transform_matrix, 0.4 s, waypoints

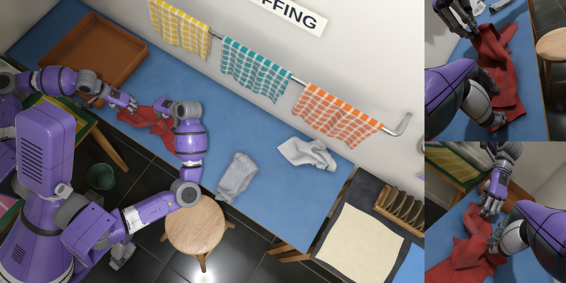R 585 -64 872, -1 17 -99, -1 99 17, 0, tips 12 37 125, 21 49 125, 4 54 127, -12 47 122. L 531 104 806, 0 0 -100, -47 88 0, 40, tips 15 -20 124, 21 -74 126, 4 -74 125, -12 -75 122. Base. Camera 210 -554 2126, 30 19 -93, 57 -82 1
right matrix: -1.000 -0.008 -0.008 0.585 -0.010 0.986 0.166 -0.064 0.007 0.166 -0.986 0.872; gripper: 0.000; thumb: 0.012 0.037 0.125; index: 0.021 0.049 0.125; middle: 0.004 0.054 0.127; ring: -0.012 0.047 0.122
left matrix: -0.881 -0.473 -0.004 0.531 -0.473 0.881 -0.001 0.104 0.004 0.001 -1.000 0.806; gripper: 0.040; thumb: 0.015 -0.020 0.124; index: 0.021 -0.074 0.126; middle: 0.004 -0.074 0.125; ring: -0.012 -0.075 0.122
base: 0.000 0.000 0.000

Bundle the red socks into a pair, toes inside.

right matrix: -1.000 -0.008 -0.008 0.585 -0.009 0.986 0.165 -0.064 0.006 0.165 -0.986 0.872; thumb: 0.020 0.080 0.103; index: 0.018 0.026 0.114; middle: 0.005 0.038 0.119; ring: -0.012 0.048 0.122
left matrix: -0.881 -0.473 -0.004 0.531 -0.473 0.881 0.000 0.104 0.003 0.001 -1.000 0.799; thumb: 0.015 -0.019 0.124; index: 0.022 -0.074 0.125
